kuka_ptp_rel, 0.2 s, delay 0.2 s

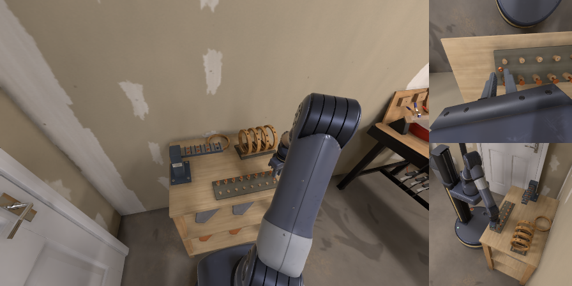R joints 33 42 90 0 48 -48, 442 -245 55, 0 0 -100, -27 96 0, 18. Torso joints 539. Base. Head -10 43. Camera 23 139 711, 72 -12 -68, -17 -99 0

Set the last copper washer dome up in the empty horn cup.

PTP_REL {A1 -0.03, A2 0.60, A3 -0.06, A4 0.00, A5 -0.54, A6 0.02}
